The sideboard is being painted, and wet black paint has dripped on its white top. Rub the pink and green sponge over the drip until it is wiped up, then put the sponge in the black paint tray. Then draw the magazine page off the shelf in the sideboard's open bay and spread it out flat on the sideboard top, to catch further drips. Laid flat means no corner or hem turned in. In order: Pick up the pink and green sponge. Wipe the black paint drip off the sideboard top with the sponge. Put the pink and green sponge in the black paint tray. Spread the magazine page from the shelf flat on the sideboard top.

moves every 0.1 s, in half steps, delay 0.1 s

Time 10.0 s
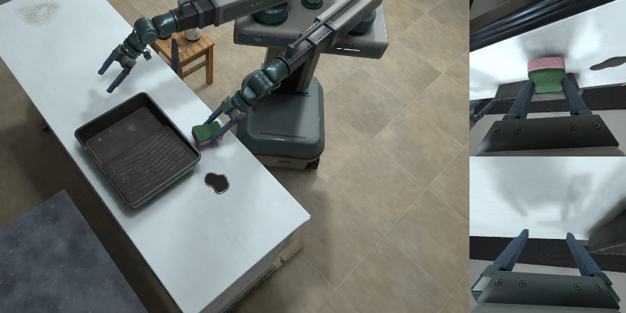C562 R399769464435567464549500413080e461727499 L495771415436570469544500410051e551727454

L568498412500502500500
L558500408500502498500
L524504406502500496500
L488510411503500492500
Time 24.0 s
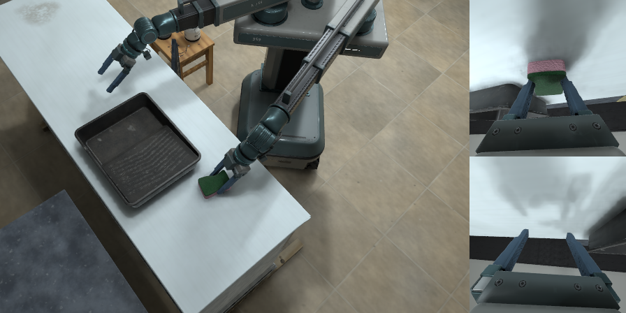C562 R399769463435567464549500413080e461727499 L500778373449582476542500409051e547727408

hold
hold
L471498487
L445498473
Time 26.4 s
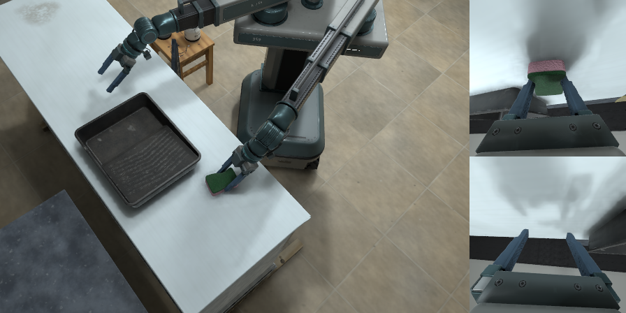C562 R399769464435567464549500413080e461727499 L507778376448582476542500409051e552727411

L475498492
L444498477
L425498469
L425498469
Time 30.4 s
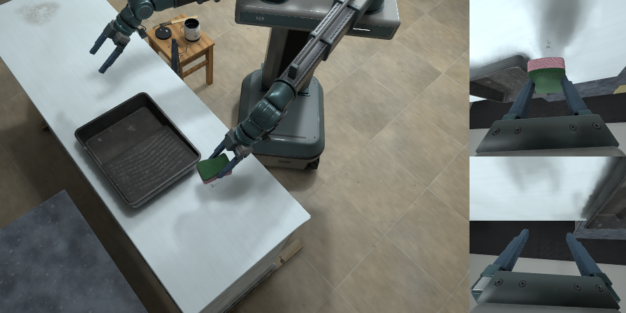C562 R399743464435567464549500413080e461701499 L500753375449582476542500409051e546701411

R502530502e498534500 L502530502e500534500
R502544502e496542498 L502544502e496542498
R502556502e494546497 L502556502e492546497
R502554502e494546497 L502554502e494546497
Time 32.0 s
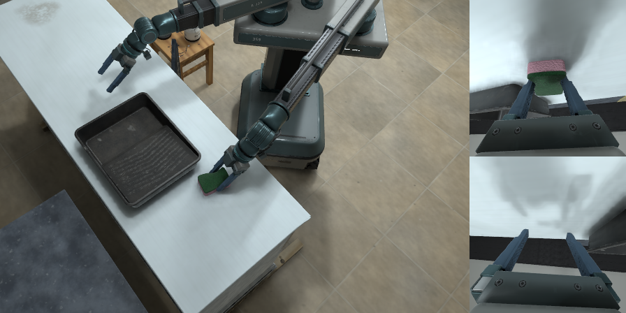C562 R399769464435567464549500413080e461727499 L500779375448582476542500409051e546727411

hold
hold
hold
L484498483
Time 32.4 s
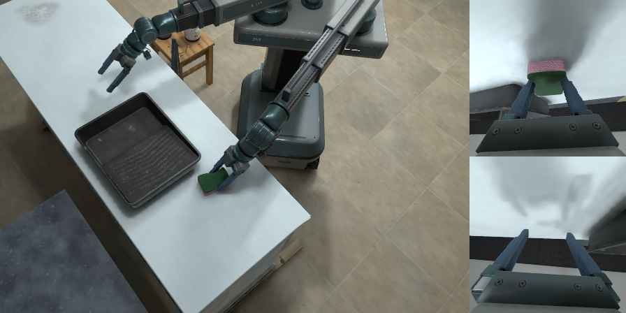C562 R399769464435567464549500413080e461727499 L500779375448582476542500409051e546727411

L467498469
R502498500 L458498462500498500500
L465498469
L480498496
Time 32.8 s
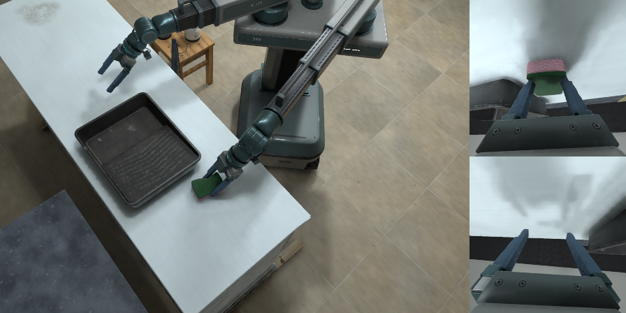C562 R399769464435567464549500413080e461727499 L494779369449582476543500410051e541727406

L494498527
L516498549
L537498555
L557498549
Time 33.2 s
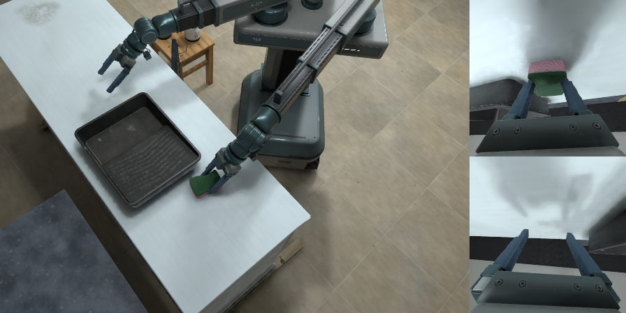C562 R399769464435567464549500413080e461727499 L495779375449582475543500410051e543727411

L568498538
L564498520
L556498499
L536498473
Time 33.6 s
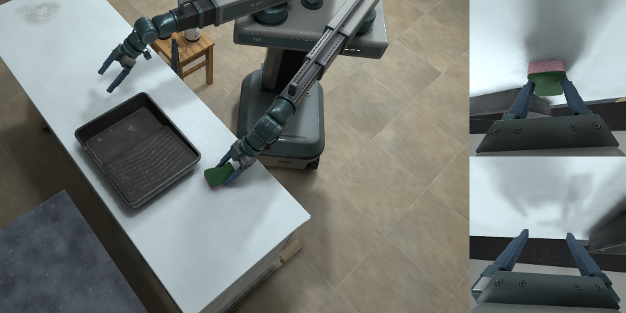C562 R399769464435567464549500413080e461727499 L506779380448582475543500410051e551727416

L514498453
L486498439
L462498437
L439498447
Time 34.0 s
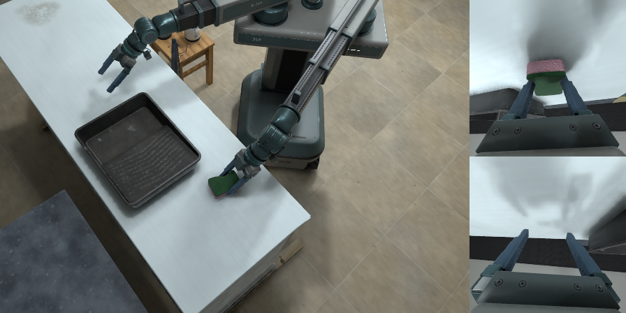C562 R399769464435567463549500413080e461727499 L507779371448582476543500410051e554727409

L426498462
L425498487
L435496510
L461496534
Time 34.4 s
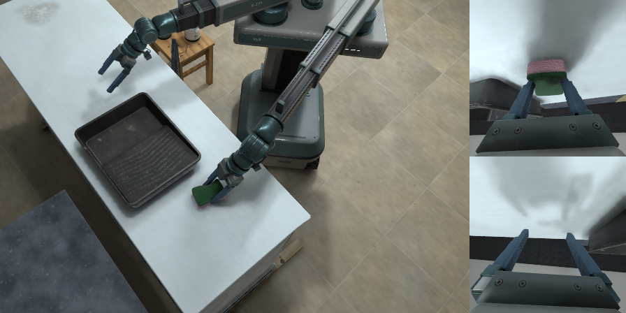C562 R399769464435567464549500413080e461727499 L493779364449582476543500410051e541727400

L490496549
L524496562
L548496566
L570496560
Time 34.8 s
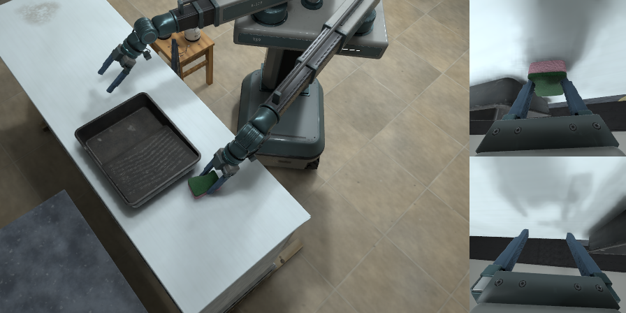C562 R399769464435567464549500413080e461727499 L493779374449582475543500410051e539727408

L580498545
L576498523
L562498498
L537498469
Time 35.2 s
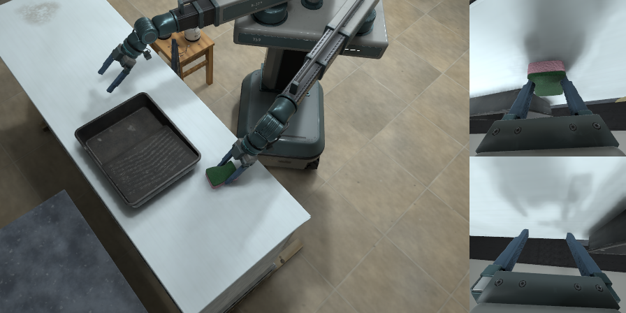C562 R399769464435567464549500413080e462727499 L508779381448582475543500410051e553727418

L513498445
L482498429
L453498428
L431498442
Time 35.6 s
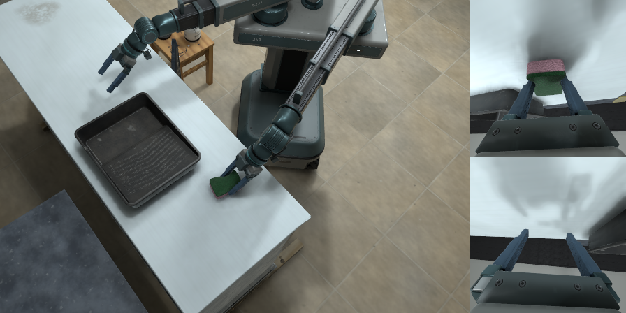C562 R399769464435567463549500413080e461727499 L508779370448582476543500410051e555727409

L420498461
L425498493
L441496517
L466496523
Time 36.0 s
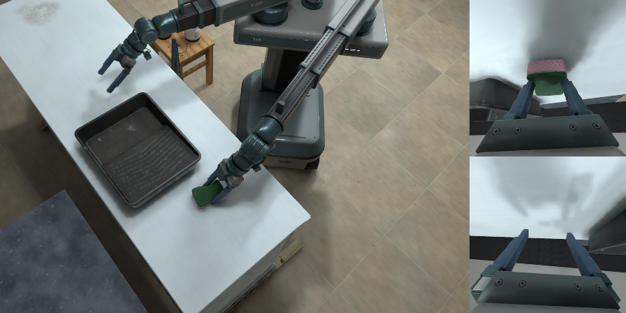C562 R399769464435567464549500413080e461727499 L494779364449582475543500410051e541727400

L485496511
hold
hold
R502496500 L496496504
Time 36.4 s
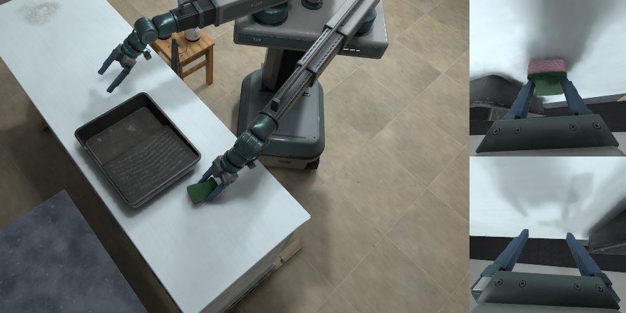C562 R399769464435567464549500413080e461727499 L491779366449582475543500410051e538727402

R502488500e500490500 L498488504e496490500
R502474500e500476500 L498474504e496476498
R502458502e500462500 L498458502e498462500
R502444502e502456502 L500444502e502456500
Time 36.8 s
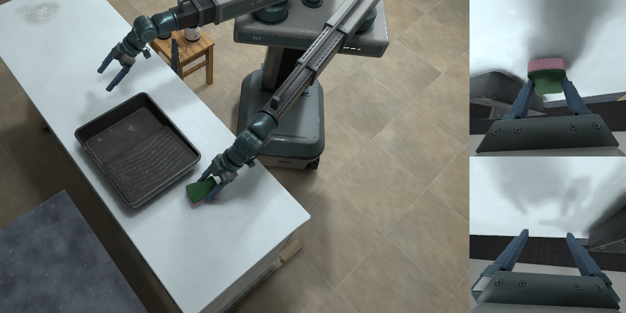C562 R399766463435567464549500413080e461725499 L490776366449582475543500410051e537725402

R502436502e504454504 L502438502e506454503
R502438502e504454504 L502438502e506454503
R502442502e502454502 L502440502e502454502
R502444502e500454500 L502442502e502454500
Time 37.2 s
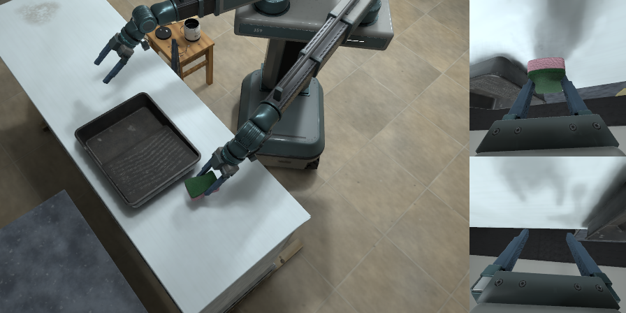C562 R399755464434565463549500413080e462715500 L490765366447581475543500410051e538715402

R502446502e500454500 L502444502e500454498
R502448502e498454500 L500446502e498454498
R502456502e494454497 L500454502e494454497
R502470502e494468497 L502470502e494468497
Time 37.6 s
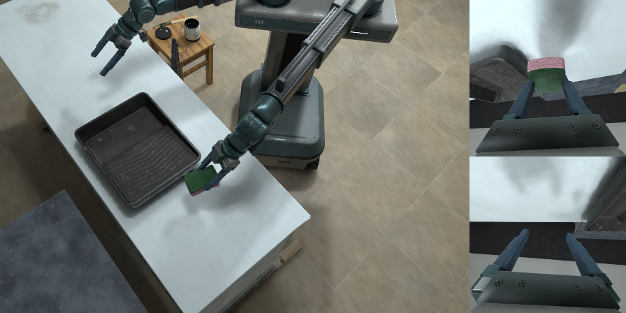C562 R399745464434566463549500413080e462705500 L490755366448582475543500410051e538705402

hold
hold
hold
hold
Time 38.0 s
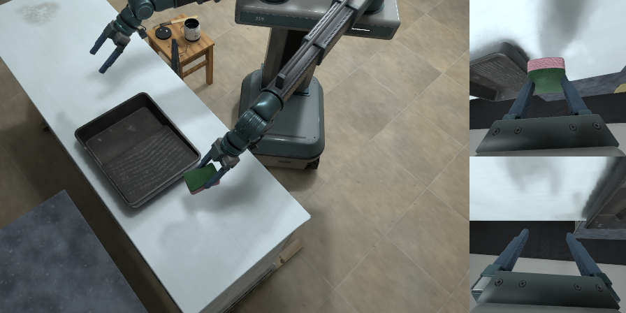C562 R399743464435567464549500413080e461701499 L490753366449582476543500410051e537701402

L478494518
L451494539500498500500
L427494557500498500500
L417494564498496502500
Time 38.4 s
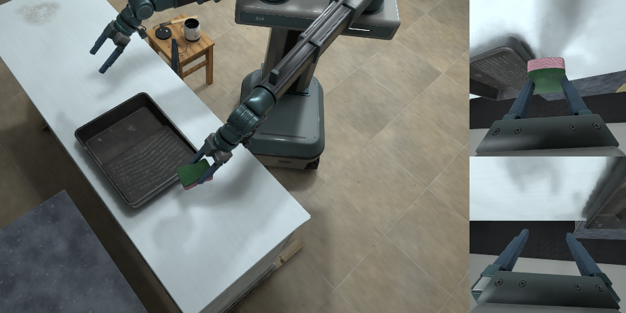C562 R399743464435567464549500413080e461701499 L483753371449582475544500410051e533701405

L412494566
L410494568
L410494568500498502500
L410494568500496502500
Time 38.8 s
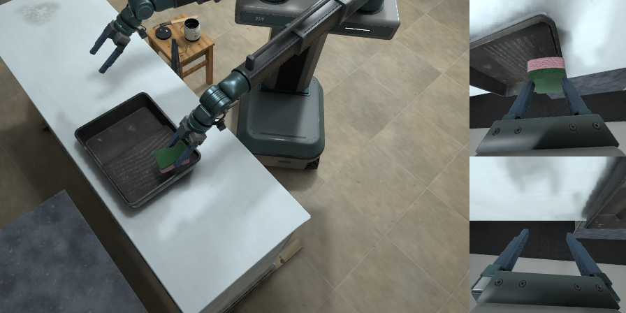C562 R399743464435567464549500413080e462701499 L462753387449582474546500411051e513701420

L410494568498496502500
L410492568
L412492568498498502500
L412494568500496502500
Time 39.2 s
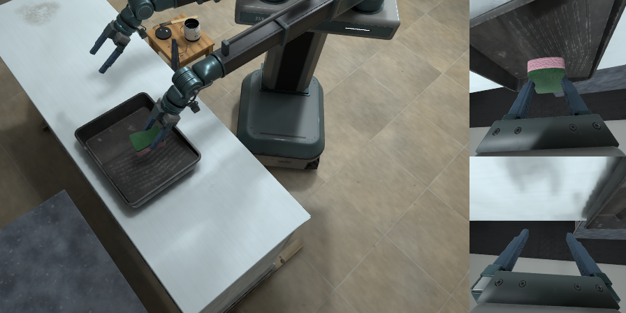C562 R399743464435567464549500413080e462701499 L445752399448581472547500412051e499701430

L410494568500496502500
L412494566
L425492557498498502500
L444492543
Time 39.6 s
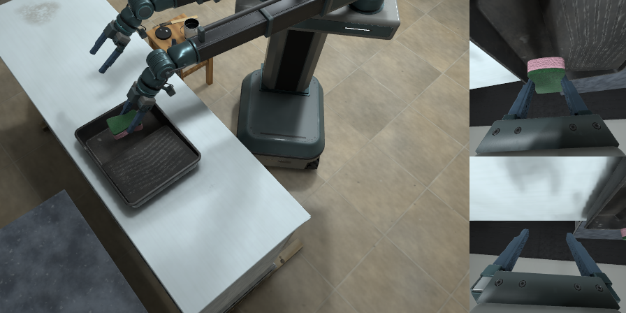C562 R399743464435567464549500413080e462701499 L426752412448580471549500413051e482701442

L470494525
hold
L502496502
hold
